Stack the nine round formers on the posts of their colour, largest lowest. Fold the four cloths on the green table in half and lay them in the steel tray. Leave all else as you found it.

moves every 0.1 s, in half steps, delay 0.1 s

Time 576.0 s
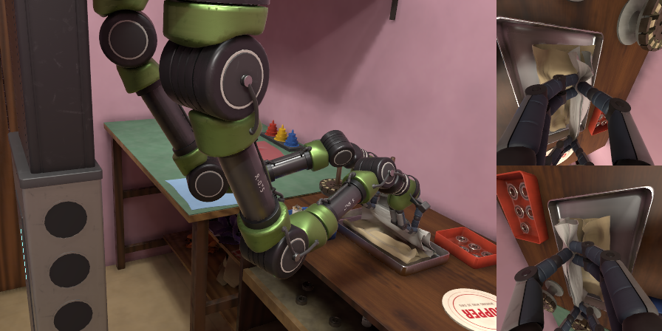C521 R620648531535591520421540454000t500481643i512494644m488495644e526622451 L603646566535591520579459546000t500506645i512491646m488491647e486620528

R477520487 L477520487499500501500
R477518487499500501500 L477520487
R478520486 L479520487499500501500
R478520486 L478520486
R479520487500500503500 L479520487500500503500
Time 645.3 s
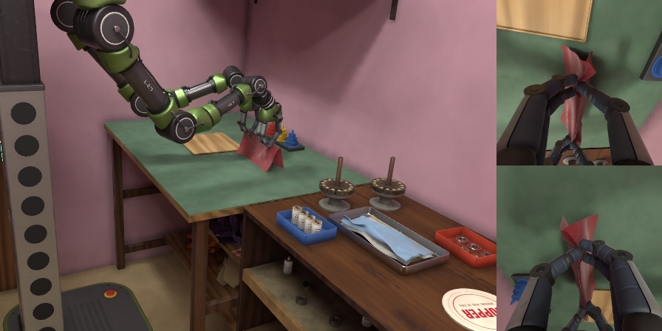C521 R533642681508600504413509451000t500497644i512509646m488511646e454612611 L514641715508600504586491550000t500505645i512490646m488489647e414611682

R472436483507500490500 L469436483507500490500
R465442479507500490500 L462440479508500488500
R460444475508500488500 L459444477508500488500
R456446474506500487500 L456448474508500488500
R455448473506500487500 L455450473507500490500
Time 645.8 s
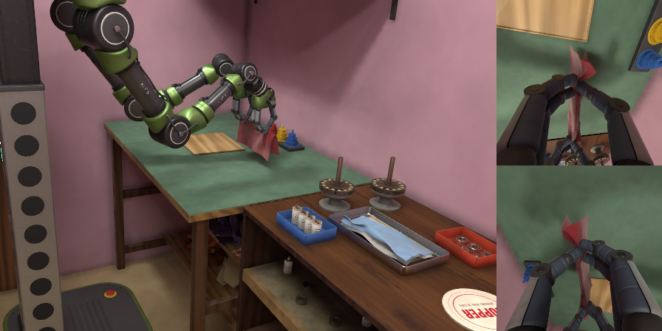C521 R527628678516598509415518451000t500497644i512508646m488511646e449615608 L507628712516598509585482550000t500505645i512490646m488489647e409615679

R453450474505500488500 L453450474507500490500
R455450473507500490500 L453448474507500490500
R455452473507500490500 L455450473508500488500
R455452473507500490500 L455450473508500488500
R458454475505500488500 L458456475507500490500
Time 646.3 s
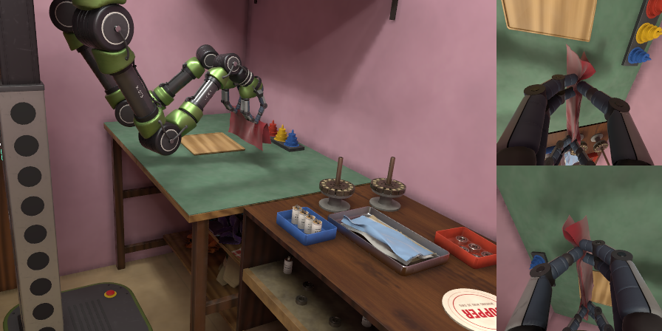C521 R518617672525596514417528452000t500497644i512508646m488511646e443620604 L498617706524596514583472548000t500505645i512490646m488489647e402620675

R461458478504500490500 L461458478505500491500
R468466482504500493500 L468466482504500493500
R474472484503500494500 L474472484504500493500
R481480488504500496500 L481480488
R487486491 L487486494
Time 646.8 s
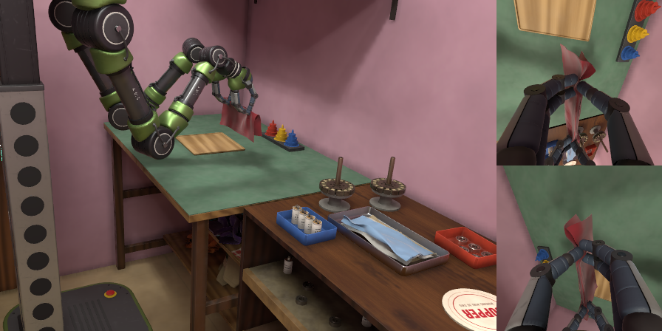C521 R510609668531593518419536454000t500497644i512508646m488510646e438622601 L491609702531593518581464547000t500505645i512490646m488489647e397622673

L493490496501500499500
R497494497
hold
hold
hold
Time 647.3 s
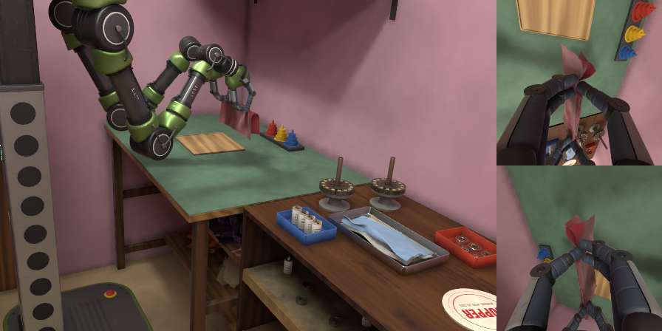C521 R509607667532593519419537454000t500497644i512508646m488510646e438623601 L489607701532593519580463547000t500505645i512490646m488489647e397623672

hold
hold
hold
hold
hold
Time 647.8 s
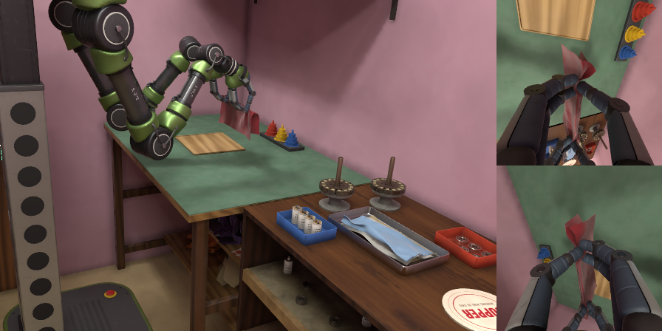C521 R509607667532593519419537454000t500497644i512508646m488510646e438623601 L489607701532593519580463547000t500505645i512490646m488489647e397623672

hold
hold
B500498500
B500493500
B500486500
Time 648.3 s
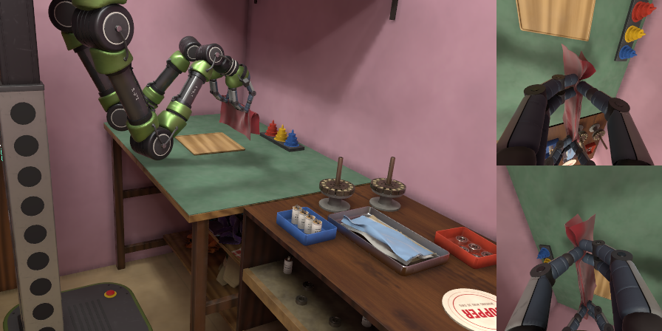C521 R509607667532593519419537454000t500497644i512508646m488510646e438623601 L489607701532593519580463547000t500505645i512490646m488489647e397623672

B500479500
R501500493500500500500 B500473500
R501500493 B500466500
B501460500
B501454500
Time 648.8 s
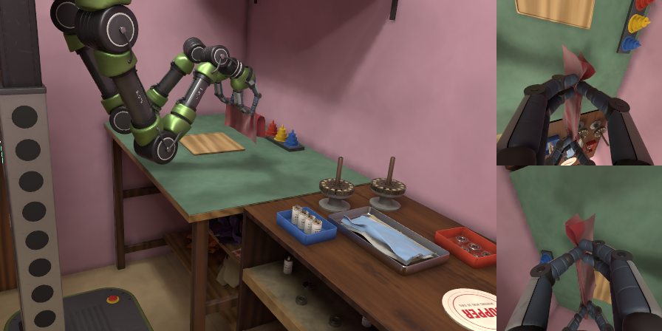C521 R515607657532593519420537454000t500497644i512508646m488510646e444623591 L495607691532593519580463547000t500505645i512490646m488489647e403623662

B500449500
B500444500
B500440500
B501436499
B500433499
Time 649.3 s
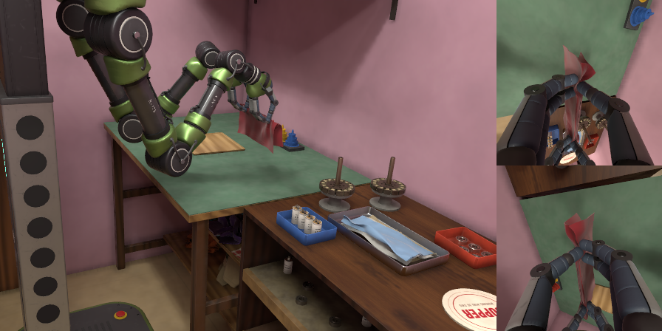C521 R529607633532593518420537454000t500497644i512508646m488510646e458623567 L509607667532593519580463547000t500505645i512490646m488489647e417623638

B500431500
B500428500
B501426500
B501426500
B501426500
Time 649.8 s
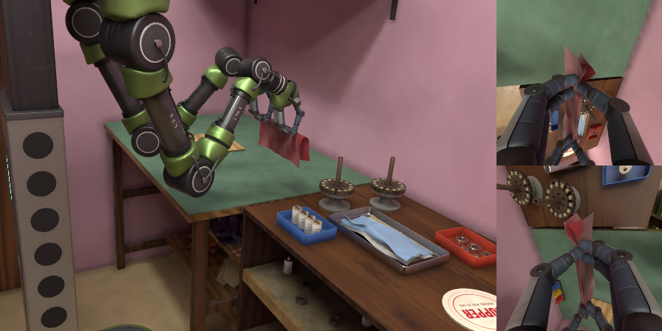C521 R548607600532593518419537454000t500497644i512508646m488510646e477623534 L528607634532593519580463547000t500505645i512490646m488489647e436623606

B500426500
B500427500
L496498499 B501429500
B501431499
B500434499
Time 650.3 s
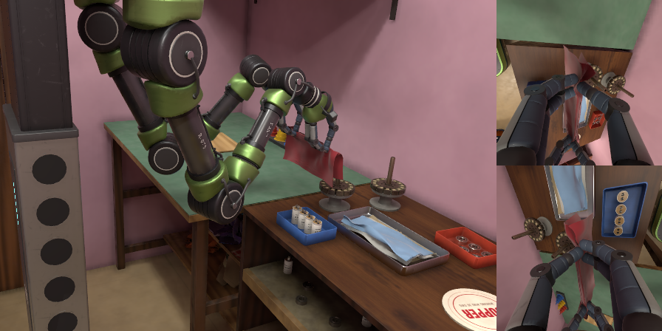C521 R566607570532593519419537454000t500497644i512508646m488510646e497623501 L546607604532593519580463547000t500505645i512490646m488489647e456623572

B500438500
B501442500
B501447500
B500452500
B500457500
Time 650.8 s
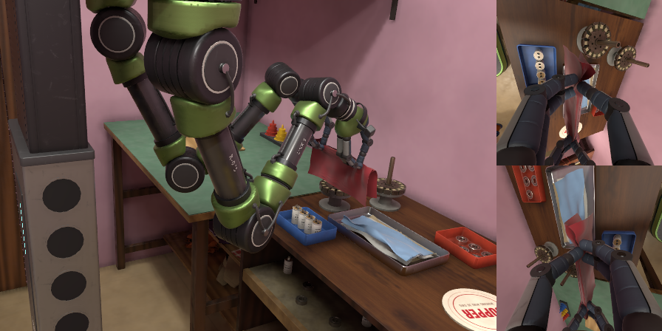C521 R584607538532593519419537454000t500497644i512508646m488510646e513623473 L565607572532593519580463547000t500505645i512490646m488489647e472623544

B500462500
B500469500
B500475500
B500482500
B500489500
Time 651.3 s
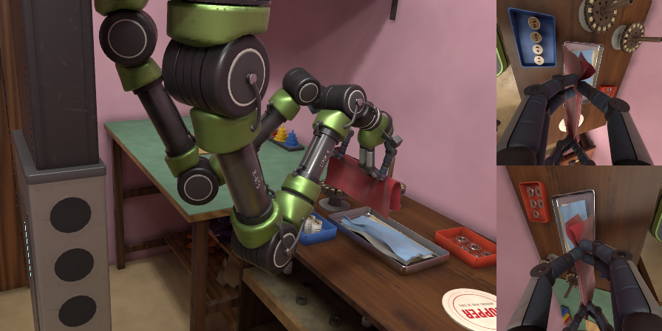C521 R594607522532593519419537454000t500497644i512508646m488510646e522623457 L574607556532593519580463546000t500505645i512490646m488489647e481623528

hold
hold
hold
hold
hold
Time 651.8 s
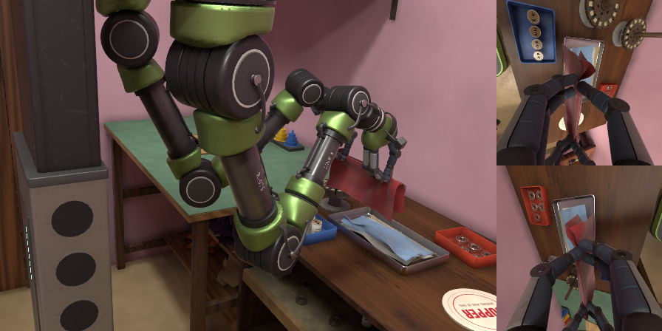C521 R595607520532593518419537454000t500497644i512508646m488510646e524623454 L575607554532593519580463547000t500505645i512490646m488489647e483623525

hold
hold
hold
R497498500
hold
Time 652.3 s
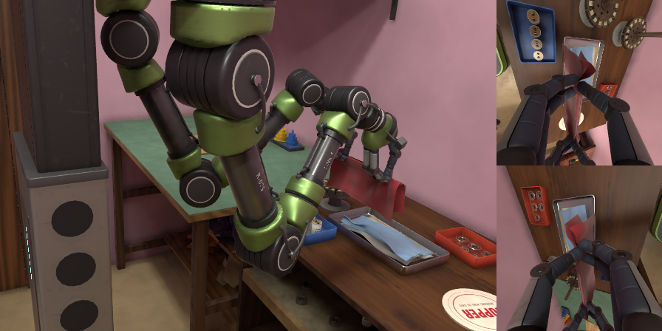C521 R595607520532593518419537454000t500497644i512508646m488510646e524623454 L576607554532593519580463547000t500505645i512490646m488489647e483623526

hold
R504500501 L504500501
R512502505 L512502505
R523504510501500499500 L523504510
R533506514 L532506515501500499500
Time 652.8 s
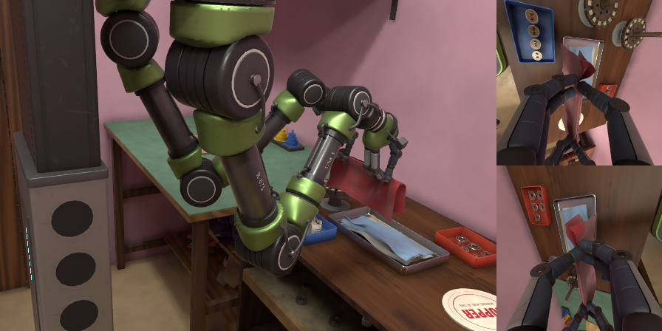C521 R596607521532593519419537454000t500497644i512508646m488510646e524622454 L577607554532593519580463547000t500505645i512490646m488489647e483622526

R543510517 L541510520
R549512520501500499500 L547512523503500497500
R554512524503500497500 L552512526
R555510525 L555512525501500496500
R555510525501500496500 L555512525
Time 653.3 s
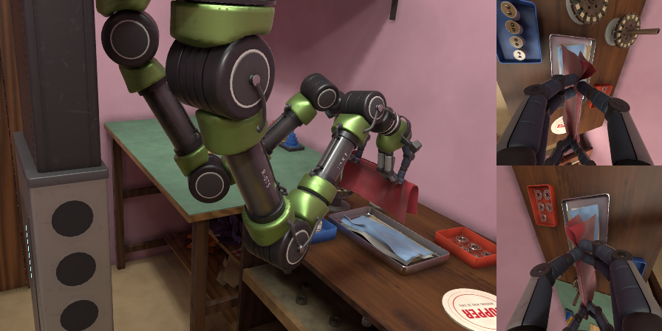C521 R605610525533592519420538454000t500497644i512508646m488510646e528620457 L586609559533592520580461546000t500505645i512490646m488489647e488620527

R555510525501500496500 L555512525501500496500
R555512523 L555512525
R557512524503500497500 L555512525503500497500
R555512523503500497500 L555512525503500497500
R555514525 L554514527
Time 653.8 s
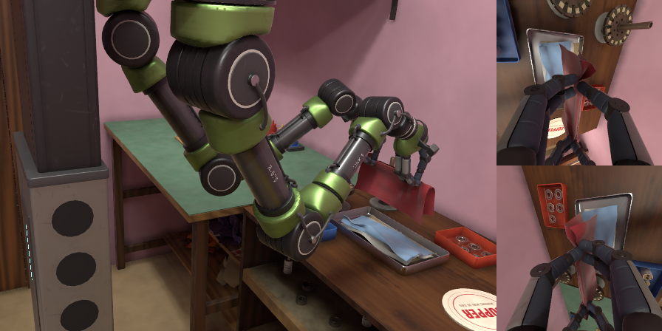C521 R619613531535592520420540455000t500498644i512508646m488510646e534617460 L599613565535592520579460546000t500505645i512490646m488489647e494616530

R552516526501500496500 L552516526501500496500
R552518526503500494500 L551520527503502494500
R550524526 L550524526
R548526524504500496500 L548528527503500494500
R547530526504500496500 L547530526503500494500
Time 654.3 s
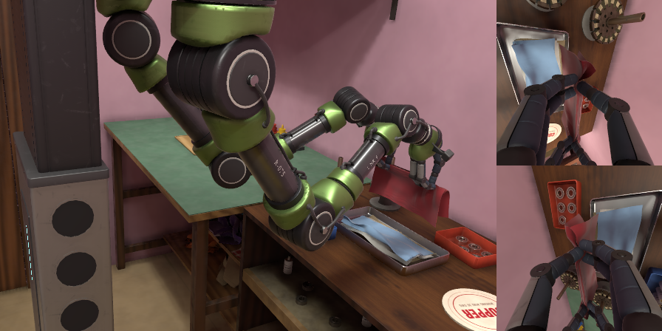C521 R630616536537591521421542455000t500498644i512508646m488510646e539613463 L610617570537591521579457545000t500505645i512490646m488489647e500612532

R545532524504500493500 L544532526503500494500
R541536523 L540536525503500494500
R534540519503500494500 L534540522504500496500
R525544514 L524546516
R516548509 L518546510503500497500
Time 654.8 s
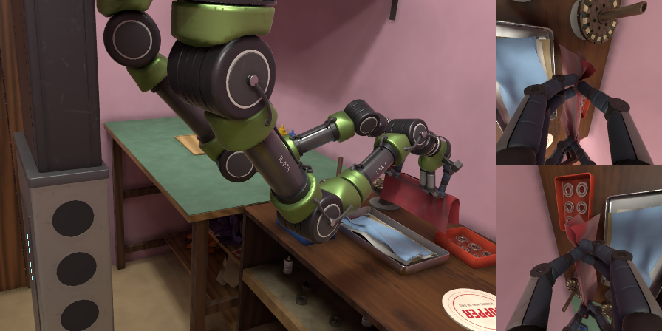C521 R640625542540589523423546456000t500498644i512508646m488510646e543609465 L620625576540589523577454544000t500505645i512490646m488489647e504608534

R510542504 L509542505
R504536501 L503536503
R500526500 L499526499
R499518499 L497518500
R497508497
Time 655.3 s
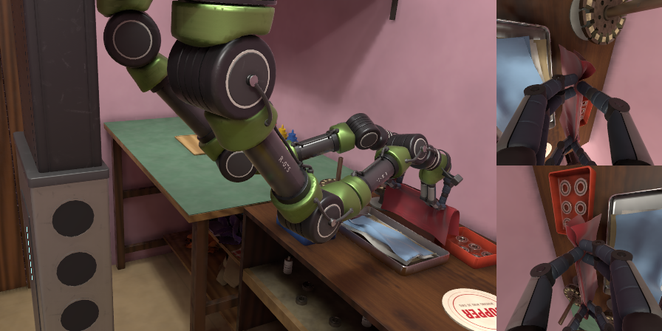C521 R642633543541588523423547456000t500498644i512508646m488510646e543609465 L623633577541588524577453544000t500505645i512490646m488489647e504608535

hold
hold
R499498499
hold
hold
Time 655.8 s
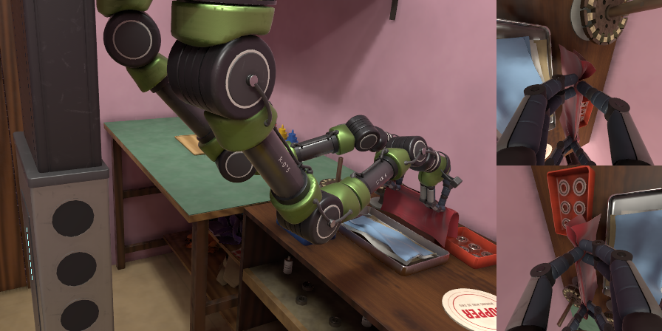C521 R642634543541588523423547456000t500498644i512508646m488510646e543610465 L622634577541588524577453544000t500505645i512490646m488489647e503608535

hold
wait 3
R494504497 L494504497
R491510495 L490510496
R484516491 L483516492
R480516490 L478516488499500501500
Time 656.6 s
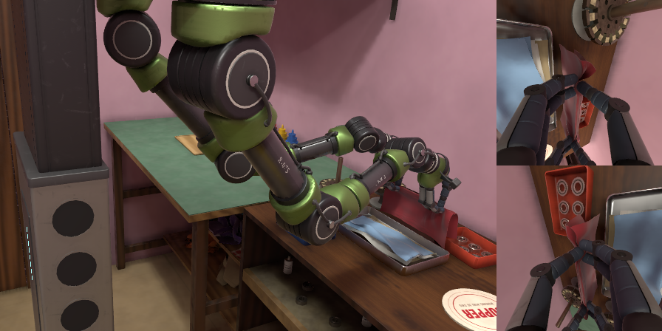C521 R641636543541588523423547456000t500498644i512508646m488510646e543610464 L622635577541588524577453544000t500505645i512490646m488489647e503609534

R475514486 L474514487
R474512484499500501500 L472510486
R472508483 L471510485499500501500
R472508483 L471508485
R472506483500500503500 L471508485497500503500
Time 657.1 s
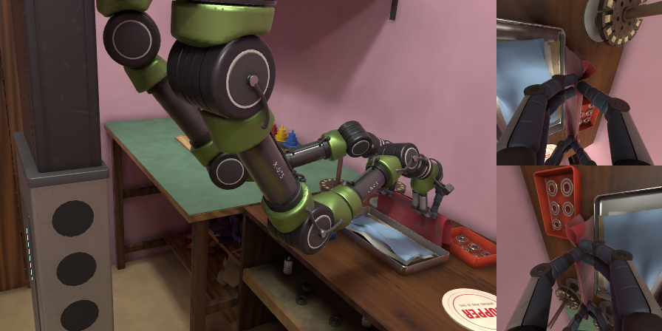C521 R636639540540589523423546456000t500498644i512508646m488510646e539614461 L617638574540589523577454544000t500505645i512490646m488489647e498613533

R472506483 L472506483
R472506483499500504500 L472506483
R472506483 L471506485499500501500
R471508485497500503500 L471506485
R471506485 L471506485499500504500
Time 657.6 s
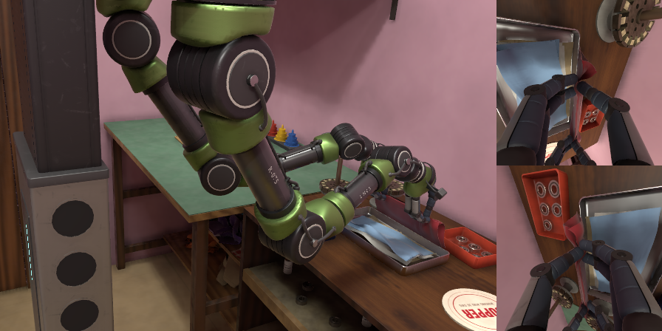C521 R630640537538590522422544456000t500498644i512508646m488510646e535617458 L611640571539590522578456545000t500505645i512490646m488489647e493616531

R471506485 L471506485
R472508483499500501500 L471508485
R472508483497500503500 L472510483499500501500
R472512483 L472510483
R474512484 L474512484497500503500
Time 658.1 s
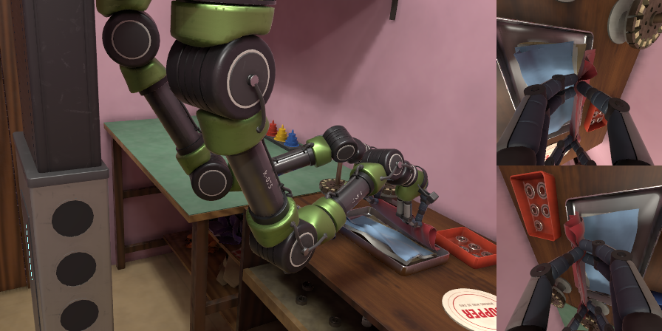C521 R624642533537590521422543455000t500498644i512508646m488510646e531620455 L605642567537591521578457545000t500505645i512490646m488489647e489619529

R475516483500500503500 L474514484
R476516484499500504500 L475516486499500504500
R476516484 L475518486
R477518487497500503500 L477518487
R477518487 L475518489499500501500
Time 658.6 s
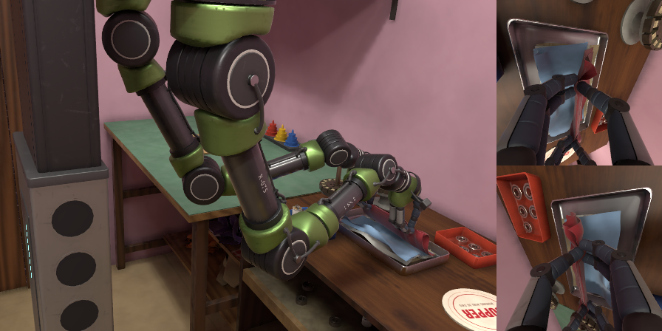C521 R619646530535591521421540454000t500498644i512508646m488510646e527623452 L600646564535592520579460545000t500505645i512490646m488489647e484622528

R477518487499500501500 L475518489497500503500
R477520487499500501500 L477518487
R478518486497500503500 L477520487
R479518487 L478518488499500501500
R482514490 L482514490
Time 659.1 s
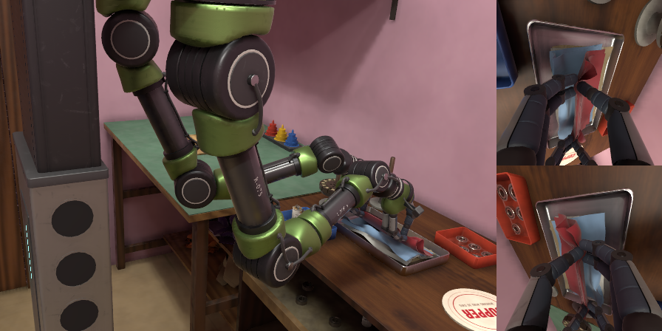C521 R615650528533592519420539454000t500498644i512508646m488510646e523625449 L595650561534592519580461546000t500505645i512490646m488489647e480624526

R487510494 L485510492500500503500
R493504496
R496502496
hold
hold
hold
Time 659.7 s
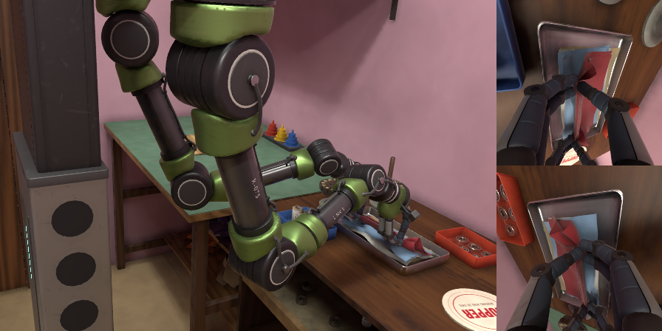C521 R613652527533592519420538454000t500498644i512508646m488510646e521626447 L593652560532593519581463546000t500505645i512490646m488489647e477625526

R499498499
R497500497499500504500 L496500499499500501500
R494502497496500507500 L494502497495498506500
R493504496493500510500 L493506496493498510500
R491506495492500515500 L491506495492500512500
R491504495492500515500 L491508495492500512500
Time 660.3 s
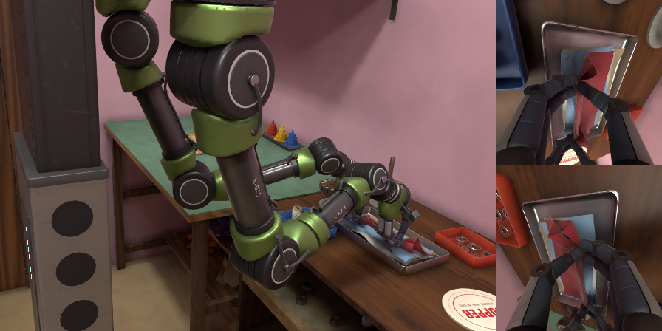C521 R612653526529594517418533453000t500498644i512508646m488510646e522625448 L592653560529594517582467548000t500505645i512490646m488489647e478624526

R493504493494500513500 L491506498493500510500
R493502496495500509500 L494504497495500509500
hold
hold
hold
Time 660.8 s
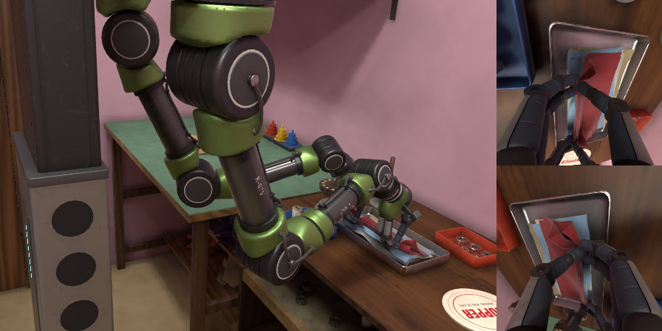C521 R611654525522597513416525452000t500498644i512508646m488510646e524624450 L591654559523597513584474548000t500505645i512490646m488489647e481623527

hold
hold
R500500500 L497498500
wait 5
Ri500486493m500486494 Lt500481489
Rt500509494i500492496m500493496 Lt500490493i500508496m500511494
Rt500491500i500505500m500504500 Lt500507499i500496499m500497498
Rt500480502i500514501m500513501 Lt500518501i500487501m500488500
Rt500477502i500517501m500514501 L497498500t500520502i500485502m500485501
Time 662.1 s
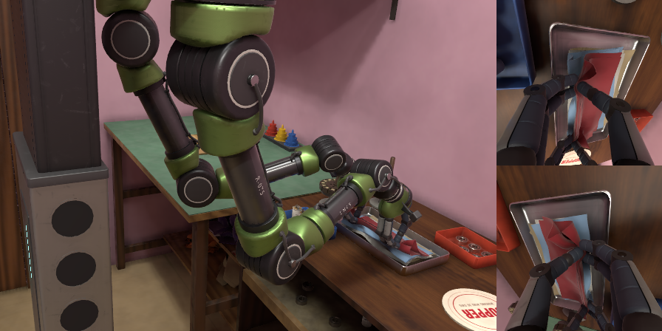C521 R611654526522597513416525452000t500496643i512508645m488511645e524624450 L591654559522597512584474549000t500506644i512490645m488490646e481623527

R499498499i500513501m500511501 Li500489501m500488501
Rt500493500i500506500 Lt500506500
Lm500499500
hold
hold
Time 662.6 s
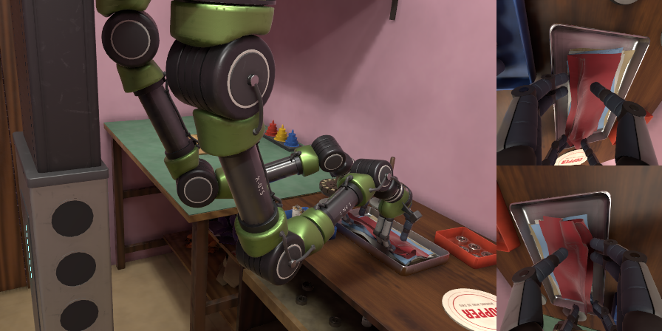C521 R611654526522597513416525452033t500474645i512524646m488524647e525624450 L591654559522597513584474549032t500525645i512476646m488476647e481623527

hold
R499492499 L499492499
R497482497499500501500 L497484497499500501500
R494470497497500503500 L494470497499500504500
R491460495496500504500 L493460496497500506500
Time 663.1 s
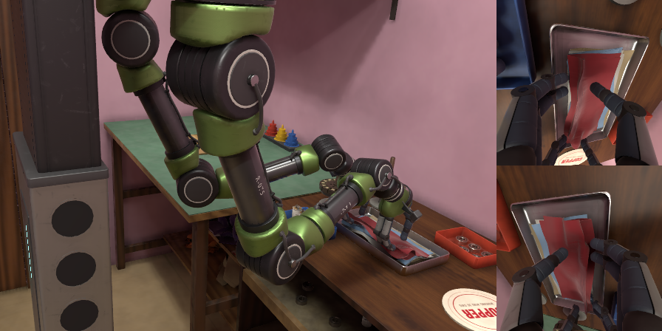C521 R611653525522597513416525452033t500474645i512524646m488524647e525624450 L591653559522597512584475549032t500525645i512476646m488476647e481623527

R488452495496500504500 L490452493497500506500
R488448492497500506500 L488448492497500506500
R484448491 L485446492
R482448490 L484448491
R482448490 L481448488
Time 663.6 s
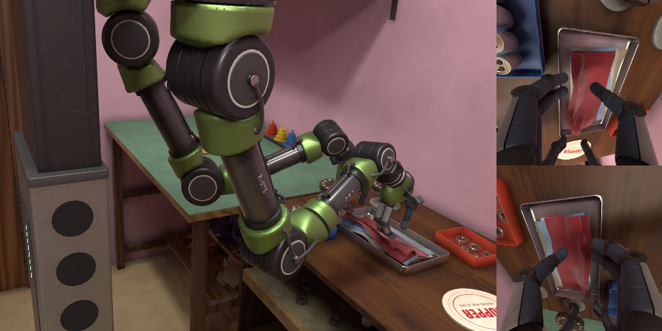C521 R609644524518598511415521451033t500474645i512524646m488524647e526623452 L589644558519598511584479549032t500525645i512476646m488476647e484622527

R482446490 L481448488
R482448490 L481448488
R480450490 L482452490
R482456490 L484456491
R485462492 L485462492
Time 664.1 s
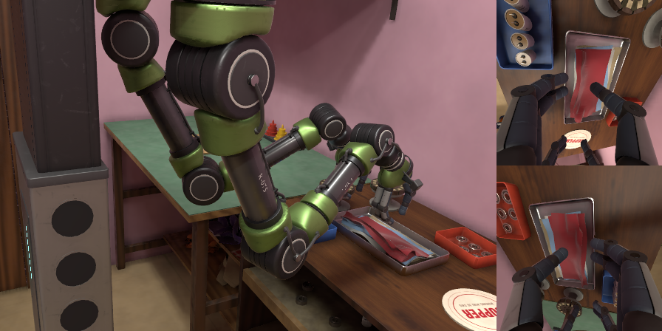C521 R605633522518598511415521451033t500474645i512524646m488524647e527622452 L585633556518598511585479549032t500525645i512476646m488476647e484622527

R490472493 L488472492
R493480496 L491480495
hold
hold
hold
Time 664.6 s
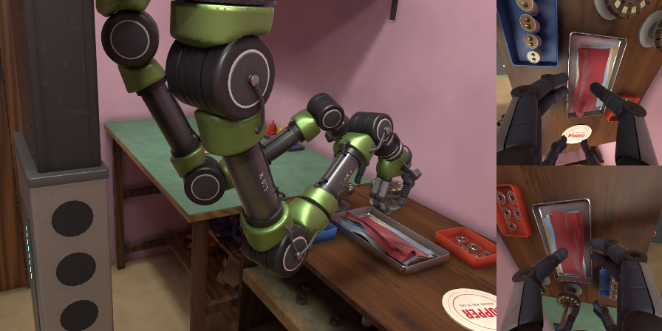C521 R603627521518598511415521451033t500474645i512524646m488524647e527622453 L583627555518598511585479549032t500525645i512476646m488476647e485621527

hold
R501504501 L504504501
R509508505 L509508505
R516514509 L518514510
R523520513 L522518514
R525524514 L526524516
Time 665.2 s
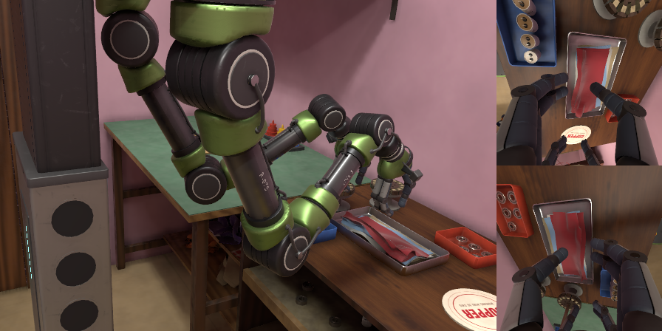C521 R604628522518598511415521451033t500474645i512524646m488524647e528621454 L584628555518598511585479549032t500525645i512476646m488476647e486621527

R528524514 L526526516
R528524514 L526524516
R528524514 L526524516
R526524516 L526524518
R526524516 L526524518
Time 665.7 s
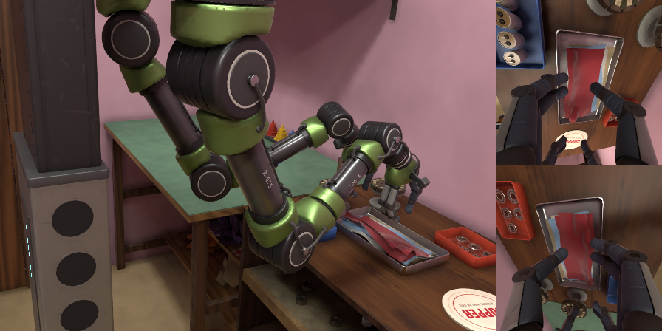C521 R611634525518598510415520451033t500474645i512524646m488524647e531620455 L591634559518598511585479549032t500525645i512476646m488476647e489619529

R528524514 L528524517
R528524514 L526524516
R528524514 L526524516
R526524516 L526524516
R526524516 L526524516500500500500
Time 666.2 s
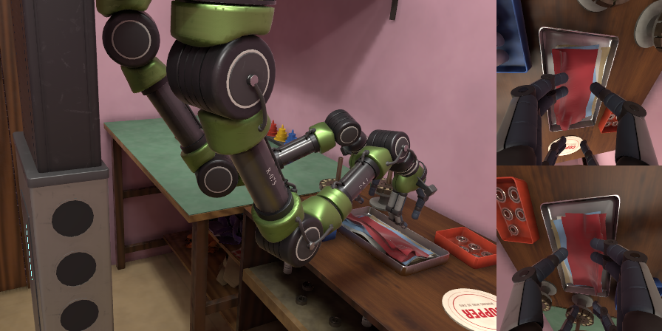C521 R617639528518598510415520451033t500474645i512524646m488524647e534618457 L596639563518598511585479549032t500525645i512476646m488476647e492617530

R526524516500500497500 L528522517
R528522514 L526524516
R526524513 L526524516
R520526510 L521528513
R515530508 L513530509
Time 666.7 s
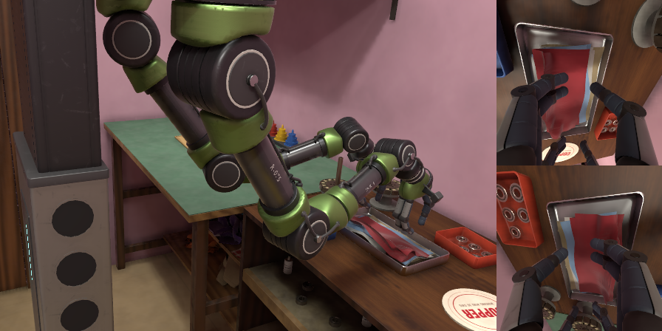C521 R623645532518598510415521451033t500474645i512524646m488524647e537615460 L603645567517598510585480549032t500525645i512476646m488476647e497614532

R504534501 L504532504
R497536497 L496534499
R485530492500500500500 L485530492
R478522488 L479522487
R471512485 L472514483
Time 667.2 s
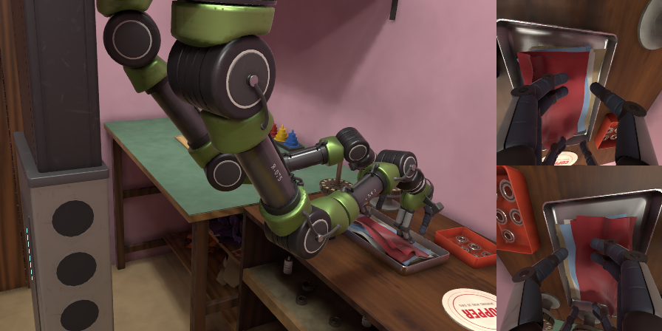C521 R625652533518598510415521451033t500474645i512524646m488524647e537615460 L605652568517598510585480549032t500525645i512476646m488476647e496614532

R466508481 L466510481
R463506478 L463506478
R463504478 L461504478
R465502479 L463502478
R466502481 L466500481
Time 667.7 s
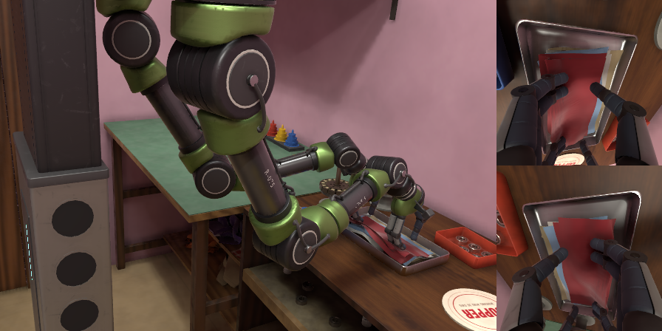C521 R618655529519598510415521451033t500474645i512524646m488524647e531620455 L598655564518598511585479549032t500525645i512476646m488476647e490619530

R474500484 L474500484
R481500488 L482500490
R488500495 L490500493
R494500497
hold
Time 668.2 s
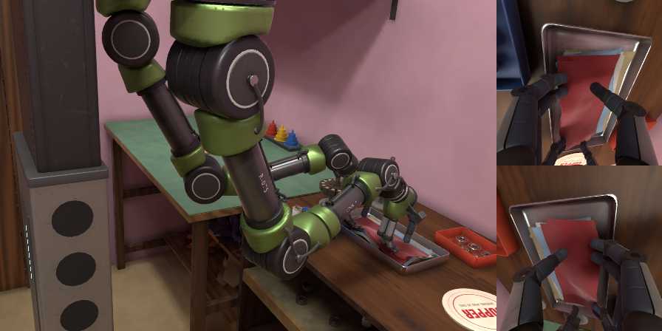C521 R613655526519598510415521451033t500474645i512524646m488524647e527622452 L593656561518598511585479549032t500525645i512476646m488476647e485621528

hold
R499492499 L497492500
R497482497 L496484499
R497470497 L496470499
R494462497 L494462497
R491454495 L493454496
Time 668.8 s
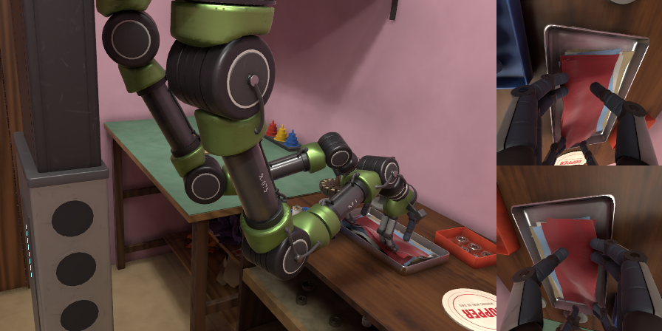C521 R613653526518598510415521451033t500474645i512524646m488524647e527622452 L592654561518598511585479549032t500525645i512476646m488476647e485621528

R487450494 L487450494500502500500
R482450490 L482450490
R477452487501500499500 L477452487500502497500
R472454483 L471454485
R471456482 L469456483501500499500
